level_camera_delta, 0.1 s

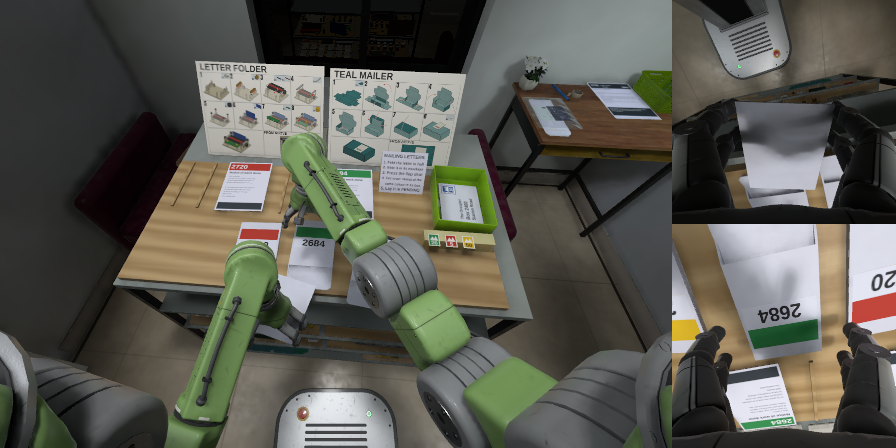R -63 649 452, 0 100 0, -97 0 23, 126, tips 18 -74 146, 18 74 147, -18 74 146, -18 -74 146. L -137 671 187, -1 100 -8, -95 2 32, 99, tips 18 58 147, 18 -57 147, -18 -57 147, -18 58 147. Base. Head 0 55. Camera 730, 0 82 57, 100 0 0

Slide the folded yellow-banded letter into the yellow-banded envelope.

R500500500500500500500t501501501i500500500m500500500r500500500 L500500501500500500485t500493500i500510501m500510501r500491501 B491446506
